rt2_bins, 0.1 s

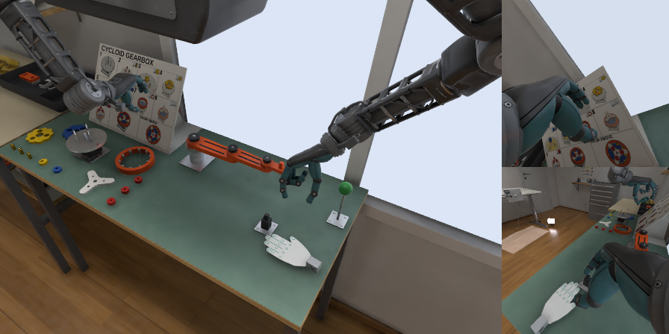R 184 -179 948, -46 -15 -87, -27 96 -2, 29, tips 15 16 124, 15 77 125, 6 44 73, -10 40 65. L 221 398 1019, 50 15 -85, -81 -25 -53, 52, tips 15 -14 124, 24 -81 126, 7 -80 125, -10 -40 66. Base. Camera -370 -406 1555, 63 41 -66, 55 -84 0

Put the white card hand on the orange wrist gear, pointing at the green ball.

0 117 112 118 125 142 112 160 128 128 128 128 128 128 128 128 128 128 128 128 128 128 128 128 128 128 116 128 128 128 128 128 128 128 128 128 128 128 128 128 128 128
